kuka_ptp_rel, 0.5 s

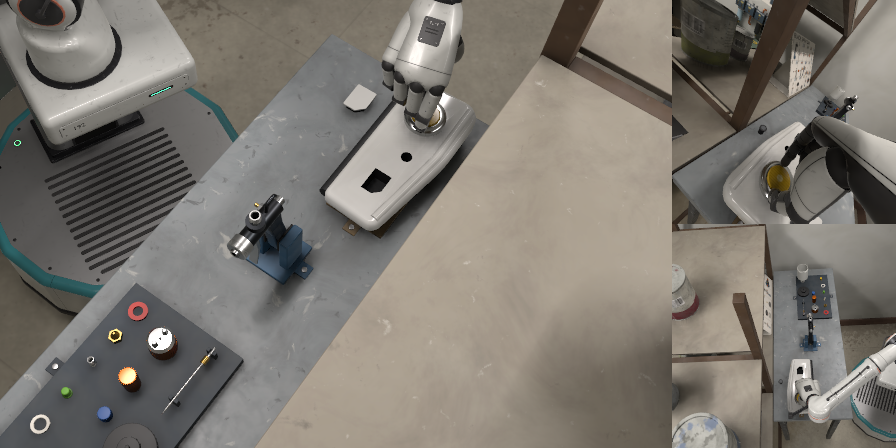R joints -57 37 71 -69 102 87, 524 454 85, 6 2 -100, 60 -80 2, 25, tips 20 35 176, 21 99 178, 9 62 99, -14 57 88, -30 56 80. Torso joints 386. Camera 1078 -128 1198, -36 27 -89, 51 86 5

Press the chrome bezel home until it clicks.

PTP_REL {A1 0.15, A2 -1.09, A3 -1.33, A4 -0.88, A5 2.28, A6 -2.80}
GRIP(18.0)
SET_thumb({thumb_x -0.3, thumb_y -2.7, thumb_z 0.7})
SET_index({index_x -0.2, index_y 2.8, index_z 0.4})
SET_middle({middle_x -0.4, middle_y 1.0, middle_z 0.6})
SET_ring({ring_x -0.5, ring_y 0.3, ring_z 0.7})
SET_little({little_x -0.4, little_y 0.4, little_z -0.3})
